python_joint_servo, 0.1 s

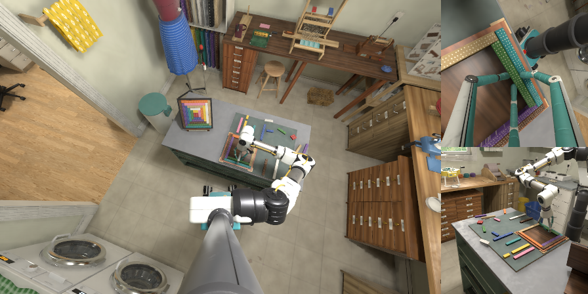R joints 45 47 -73 116 78 -91 -36, 356 -153 34, -36 11 -93, -16 97 18, 25, tips 0 -19 199, 18 10 200, -16 7 199. Torso joints 486. Base. Camera 32 -9 1166, 36 0 -93, -1 -100 0
arm.servo_j([0.794, 0.826, -1.273, 2.029, 1.361, -1.580, -0.633])
arm.gripper.move(0.025)
arm.move_thumb(0.000, -0.019, 0.199)
arm.move_index(0.018, 0.010, 0.200)
arm.move_middle(-0.016, 0.007, 0.199)
torso.move(0.486)
base.move(0.000, 0.000, 0.000)

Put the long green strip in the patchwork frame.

arm.servo_j([0.793, 0.825, -1.276, 2.030, 1.357, -1.581, -0.629])
arm.gripper.move(0.030)
arm.move_thumb(0.000, -0.022, 0.199)
arm.move_index(0.020, 0.011, 0.200)
arm.move_middle(-0.018, 0.009, 0.199)
